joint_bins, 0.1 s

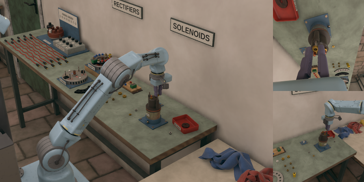R joints 13 41 35 71 -49 89 -93, 651 56 182, 0 0 -100, -100 4 0, 13. Torso joints 487. Camera -399 -1164 1080, 53 70 -48, 79 -61 -1

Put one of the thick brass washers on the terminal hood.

128 128 128 129 128 127 129 29 128
